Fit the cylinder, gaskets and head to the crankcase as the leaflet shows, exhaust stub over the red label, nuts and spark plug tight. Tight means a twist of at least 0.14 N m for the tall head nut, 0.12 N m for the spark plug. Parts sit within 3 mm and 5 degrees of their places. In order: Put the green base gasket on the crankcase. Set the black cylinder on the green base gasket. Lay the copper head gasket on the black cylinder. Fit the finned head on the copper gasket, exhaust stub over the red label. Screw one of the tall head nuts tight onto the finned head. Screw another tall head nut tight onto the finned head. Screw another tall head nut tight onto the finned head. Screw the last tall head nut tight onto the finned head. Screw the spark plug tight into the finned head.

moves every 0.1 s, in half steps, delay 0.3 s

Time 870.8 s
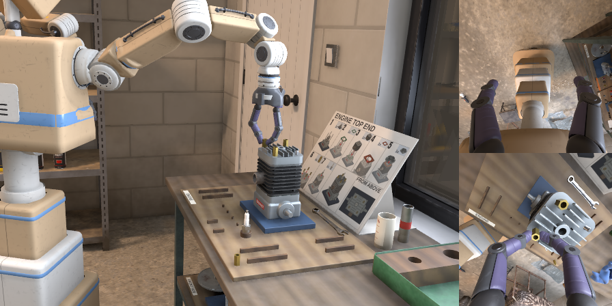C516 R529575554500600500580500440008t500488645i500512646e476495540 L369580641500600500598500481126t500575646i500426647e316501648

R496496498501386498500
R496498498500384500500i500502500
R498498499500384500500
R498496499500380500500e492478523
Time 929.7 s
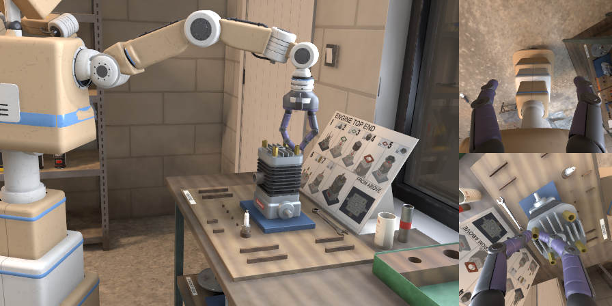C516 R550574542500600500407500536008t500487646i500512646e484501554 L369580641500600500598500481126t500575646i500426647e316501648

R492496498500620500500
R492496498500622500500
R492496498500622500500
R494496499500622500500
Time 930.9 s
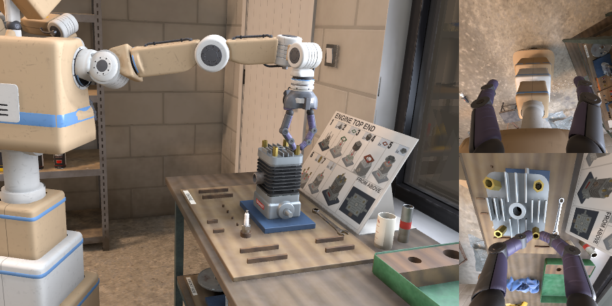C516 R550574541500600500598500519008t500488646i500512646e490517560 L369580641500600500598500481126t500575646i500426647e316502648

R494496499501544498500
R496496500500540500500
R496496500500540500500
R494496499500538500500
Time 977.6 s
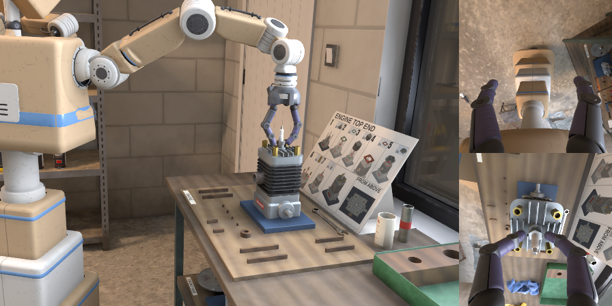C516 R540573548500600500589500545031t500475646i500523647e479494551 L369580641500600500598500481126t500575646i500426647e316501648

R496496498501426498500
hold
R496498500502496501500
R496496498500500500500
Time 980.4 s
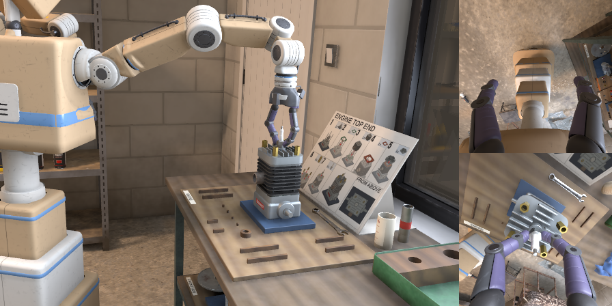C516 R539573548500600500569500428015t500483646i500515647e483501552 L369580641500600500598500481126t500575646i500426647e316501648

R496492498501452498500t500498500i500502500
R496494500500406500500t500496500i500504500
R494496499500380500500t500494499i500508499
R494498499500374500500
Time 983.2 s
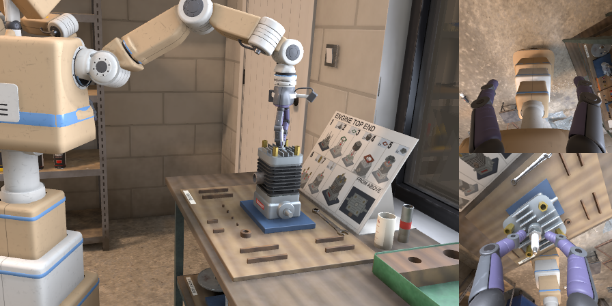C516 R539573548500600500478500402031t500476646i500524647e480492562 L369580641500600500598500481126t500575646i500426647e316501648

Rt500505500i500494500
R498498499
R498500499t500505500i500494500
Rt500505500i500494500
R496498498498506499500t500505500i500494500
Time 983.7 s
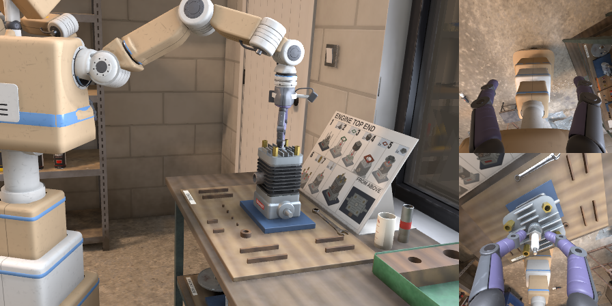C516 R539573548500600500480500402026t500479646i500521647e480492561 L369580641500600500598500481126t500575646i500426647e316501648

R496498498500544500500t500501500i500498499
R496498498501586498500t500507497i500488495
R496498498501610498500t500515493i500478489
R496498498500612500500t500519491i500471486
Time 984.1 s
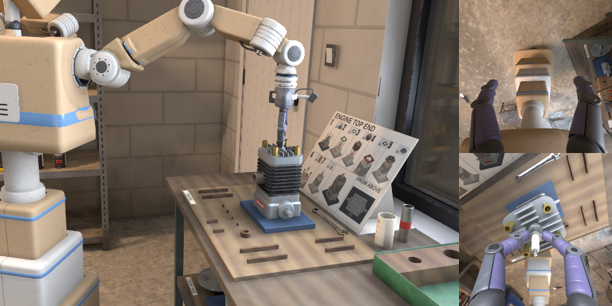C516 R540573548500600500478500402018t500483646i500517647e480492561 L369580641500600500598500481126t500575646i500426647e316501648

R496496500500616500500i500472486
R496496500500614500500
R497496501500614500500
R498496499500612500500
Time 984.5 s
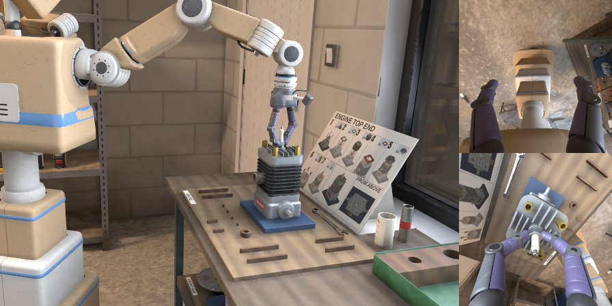C516 R540574548500600500421500439015t500484645i500515646e478490560 L369580641500600500598500481126t500575646i500426647e316501648

R498496499500614500500
R498496499500614500500
R498496499500614500500
R498496499500614500500
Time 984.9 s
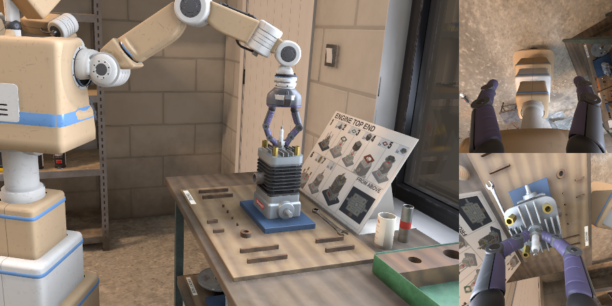C516 R539574548500600500401500515015t500484645i500515646e477488558 L369580641500600500598500481126t500575646i500426647e316501648

R498496499500616500500
R498496499500614500500
R498496499500616500500
R498496499500606500500e507510499
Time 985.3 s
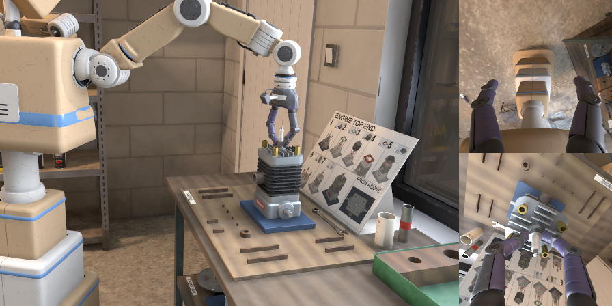C516 R539574548500600500443500582015t500484645i500515646e476489555 L369580641500600500598500481126t500575646i500426647e316501648

R498496499500582500500
R498496499500556500500
R498496499500538500500
R499496497500534500500
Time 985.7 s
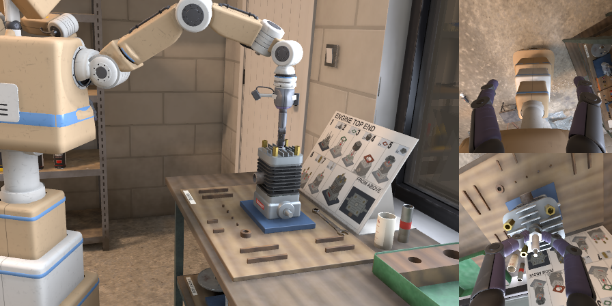C516 R539574548500600500519500598015t500484645i500515646e477490553 L369580641500600500598500481126t500575646i500426647e316501648

R499496497500534500500
R498496499499534497500
R496496498499532497500
R497496496500532500500
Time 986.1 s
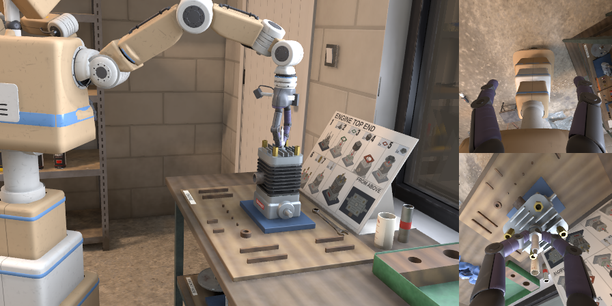C516 R539574548500600500551500586015t500484645i500515646e478491552 L369580641500600500598500481126t500575646i500426647e316501648

R499496497500534500500
R496496498500534500500
R496496498500534500500
R497496496500536500500
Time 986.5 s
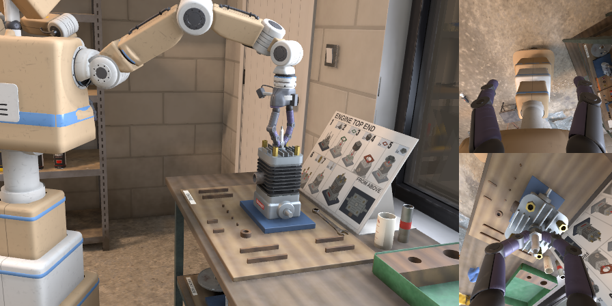C516 R539574548500600500572500569015t500484645i500515646e478492552 L369580641500600500598500481126t500575646i500426647e316501648

R497496496500534500500
R496496498500534500500
R496496498500534500500
R496496498501534498500
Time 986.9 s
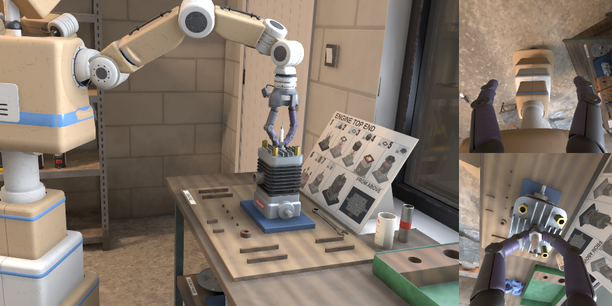C516 R539574548500600500586500551015t500484645i500515646e479493551 L369580641500600500598500481126t500575646i500426647e316501648

R496496498501534498500
R496496498500534500500
R496496498500534500500
R496496498500534500500
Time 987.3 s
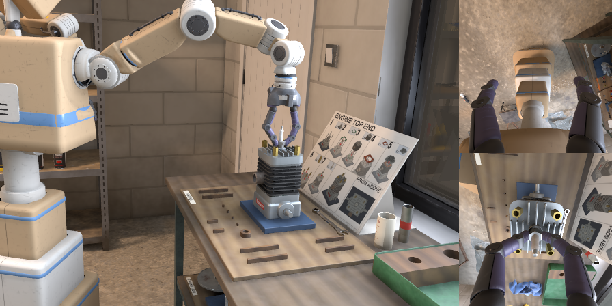C516 R539574548500600500596500526015t500484645i500515646e480495550 L369580641500600500598500481126t500575646i500426647e316501648

R496496498500534500500
R496496498500534500500
R496496498500534500500
R496496498500534500500
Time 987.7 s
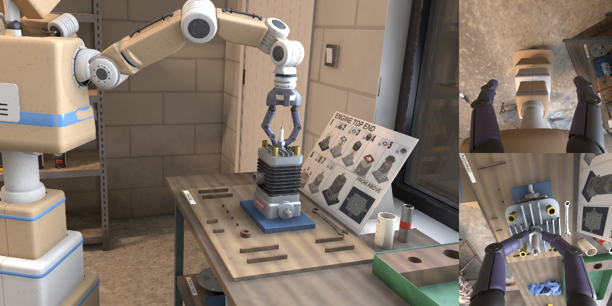C516 R539574548500600500600500505015t500484645i500515646e480496550 L369580641500600500598500481126t500575646i500426647e316501648

R496496498500534500500
R496496498500534500500
R496496498500526500500
R496498498500498500500
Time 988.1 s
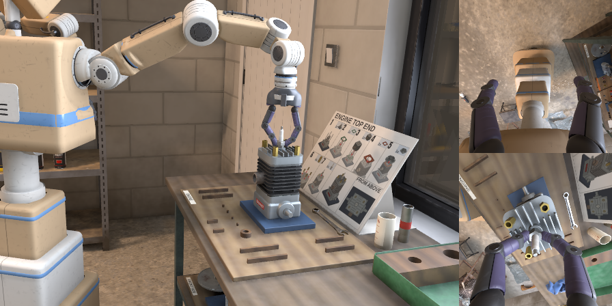C516 R540574548500600500597500478015t500484645i500515646e482498551 L369580641500600500598500481126t500575646i500426647e316501648

hold
hold
hold
hold
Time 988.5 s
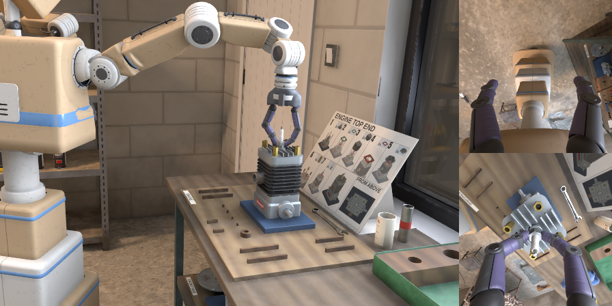C516 R540574548500600500594500467015t500484645i500515646e482499551 L369580641500600500598500481126t500575646i500426647e316501648

R495496497501512498500
R495496497501522498500
hold
R495498497500508500500
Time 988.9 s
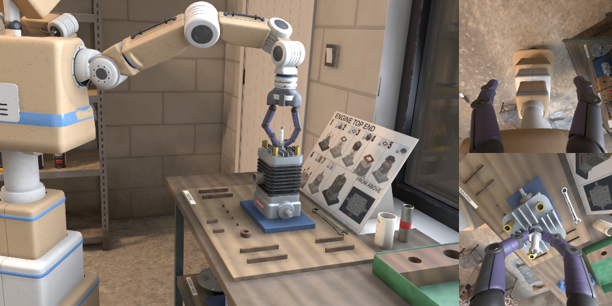C516 R540574548500600500595500470015t500484645i500515646e482499551 L369580641500600500598500481126t500575646i500426647e316501648

hold
hold
R495496497t500515494i500479491
R495494497t500505498i500493497
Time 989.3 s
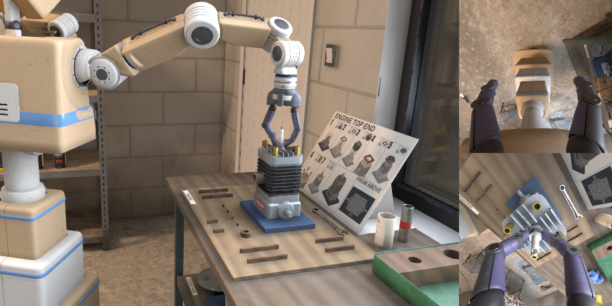C516 R540574548500600500592500460015t500484645i500515646e482499550 L369580641500600500598500481126t500575646i500426647e316501648

R496492498t500499500i500501500
R496488498t500497500i500503500
R496474498t500495500i500504500
R494456499t500483500i500518500
R494432499t500475500i500525500
R493418505t500481500
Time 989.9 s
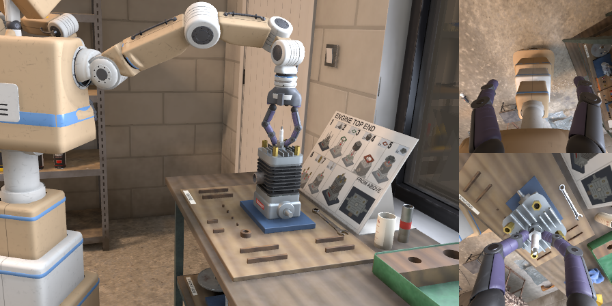C516 R540573548500600500592500460020t500481646i500517647e482499551 L369580641500600500598500481126t500575646i500426647e316501648

R485424528
R471442553
R459464571
R451480580500500500500e468456496
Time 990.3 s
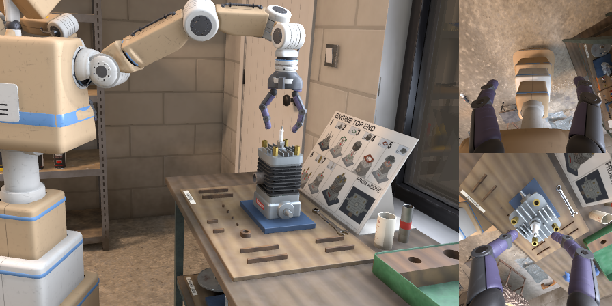C516 R539561548500600500592500460063t500459646i500538647e481494557 L369580641500600500598500481126t500575646i500426647e316501648

R445492579e468462484
R443496574e477476480
R453502561e487488486
R462504548e490490492
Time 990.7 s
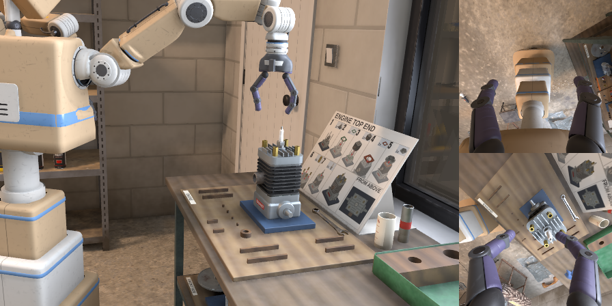C516 R533553562501600500592499460070t500457646i500543646e475485559 L369580641500600500598500481126t500575646i500426647e316501648

R478502524
hold
hold
R496498498
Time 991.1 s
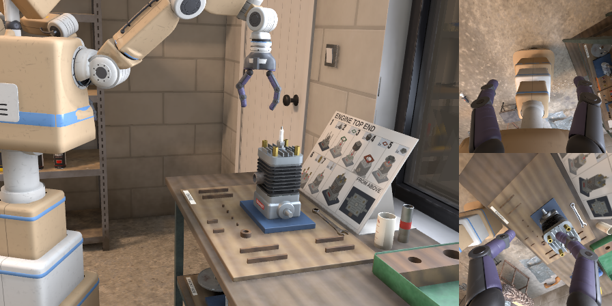C516 R524553575501600499592499460070t500456646i500543646e470481556 L369580641500600500598500481126t500575646i500426647e316501648

R496498498
hold
hold
hold
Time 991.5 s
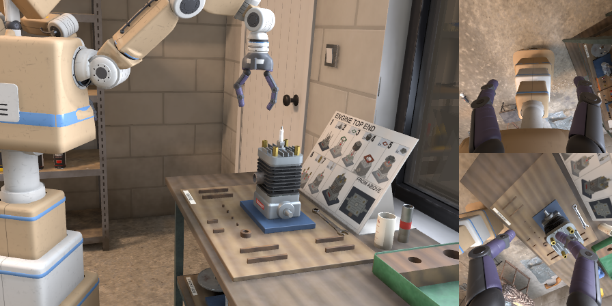C516 R523553577500600500592500460070t500456646i500543646e470481555 L369580641500600500598500481126t500575646i500426647e316501648

hold
hold
hold
hold
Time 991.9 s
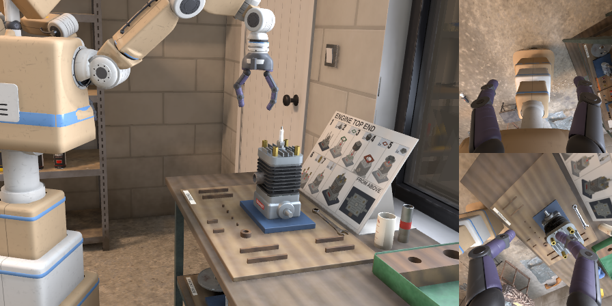C516 R523553577500600500592500460070t500456646i500543646e470481555 L369580641500600500598500481126t500575646i500426647e316501648

hold
hold
hold
hold
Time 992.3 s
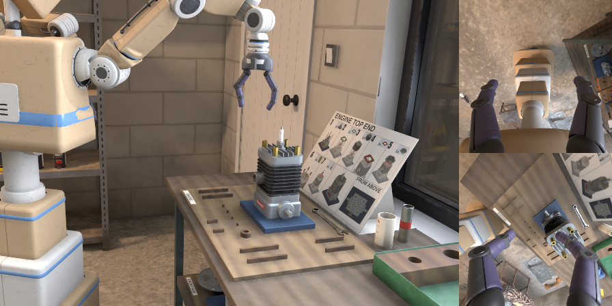C516 R523553577500600500592500460070t500456646i500543646e470481555 L369580641500600500598500481126t500575646i500426647e316501648

done
